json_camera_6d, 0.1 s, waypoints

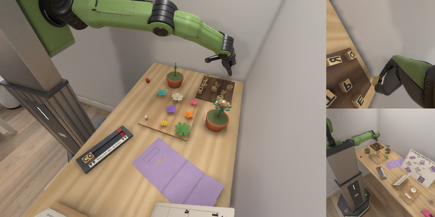R 359 -199 824, 48 67 57, 23 -72 65, 12, tips 15 28 124, 15 65 125, 6 45 64, -10 42 58. Base. Camera 565, -1 -67 -74
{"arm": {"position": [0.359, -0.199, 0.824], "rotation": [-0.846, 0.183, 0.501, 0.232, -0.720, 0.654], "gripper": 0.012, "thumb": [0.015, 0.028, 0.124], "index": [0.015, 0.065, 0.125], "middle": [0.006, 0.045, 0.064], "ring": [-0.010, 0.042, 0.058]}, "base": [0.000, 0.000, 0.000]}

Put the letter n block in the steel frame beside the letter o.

{"arm": {"position": [0.358, -0.214, 0.806], "rotation": [-0.844, 0.185, 0.503, 0.232, -0.719, 0.655], "gripper": 0.000, "thumb": [0.016, 0.035, 0.122], "index": [0.016, 0.059, 0.124], "middle": [0.006, 0.045, 0.064], "ring": [-0.010, 0.040, 0.059]}, "base": [0.000, 0.000, 0.000]}
